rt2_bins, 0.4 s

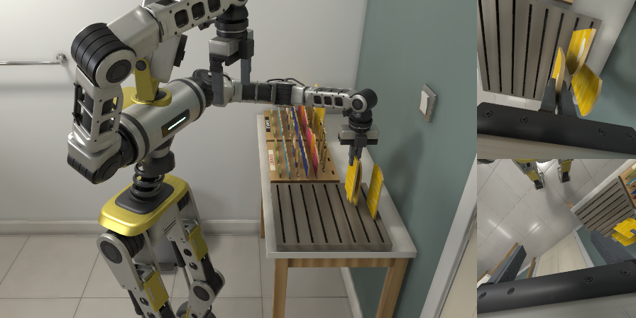R 279 1 558, 0 0 -100, 0 100 0, 110. L 492 392 205, 0 0 -100, 88 47 0, 5. Base. Camera 711 -759 927, -41 74 -54, 88 48 -1

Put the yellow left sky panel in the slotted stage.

0 128 128 128 128 128 128 0 91 195 126 128 128 128 255 128 128 128
